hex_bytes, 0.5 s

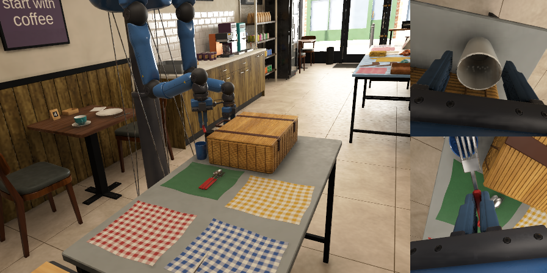R -42 449 1386, 0 100 0, 100 0 9, 11. L 102 587 1754, 1 100 0, 49 0 87, 78. Base. Camera 1451, -3 34 94, 100 7 0

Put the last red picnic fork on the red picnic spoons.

800800800800800800EC376374441D80181B8005F0800800800
